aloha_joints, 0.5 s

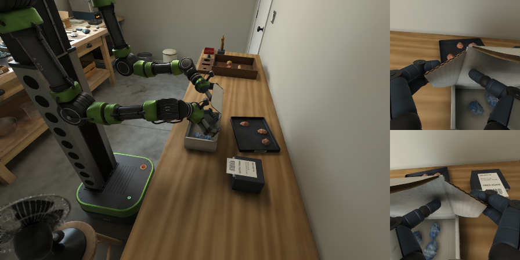R joints -4 4 98 51 -53 55, 678 -112 981, 87 4 -49, 4 -100 0, 48, tips 0 -33 129, 12 32 130, -12 33 131. L joints -3 4 98 51 -54 54, 677 118 982, 87 -3 -49, -4 -100 0, 48, tips 0 32 129, 12 -32 131, -12 -33 131. Torso joints 688. Base. Camera 651 -719 1476, -9 75 -66, 99 16 5
[-0.060, 0.061, 1.715, 0.895, -0.939, 0.943, 0.38, 0.000, 0.032, 0.129, 0.012, -0.032, 0.131, -0.012, -0.033, 0.131, -0.073, 0.068, 1.707, 0.888, -0.931, 0.952, 0.38, 0.000, -0.033, 0.129, 0.012, 0.032, 0.130, -0.012, 0.033, 0.131, 0.688, 0.000, 0.000, 0.000]

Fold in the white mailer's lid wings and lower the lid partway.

[-0.285, 0.000, 1.727, 0.296, -0.484, 1.533, 0.38, 0.000, 0.034, 0.130, 0.012, -0.031, 0.131, -0.012, -0.032, 0.130, -0.299, 0.008, 1.715, 0.273, -0.468, 1.557, 0.38, 0.000, -0.034, 0.129, 0.012, 0.032, 0.130, -0.012, 0.030, 0.129, 0.688, 0.000, 0.000, 0.000]
